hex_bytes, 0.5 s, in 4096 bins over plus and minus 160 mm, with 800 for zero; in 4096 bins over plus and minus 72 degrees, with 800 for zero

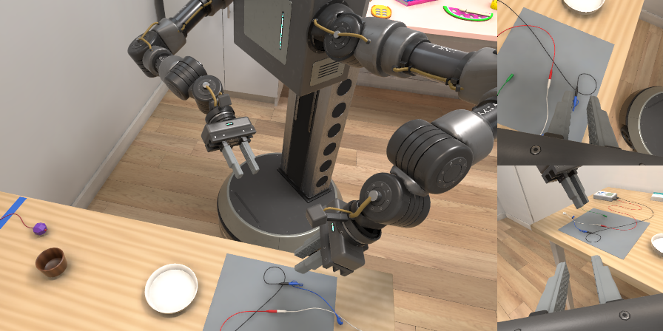R 5 577 556, 43 34 -84, -85 -17 -50, 30. L 107 584 341, -52 85 4, 7 0 100, 20. Camera 682, 1 71 70, 100 -2 0

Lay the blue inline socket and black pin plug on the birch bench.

800800800800800800B9E8018007A2800800800D24
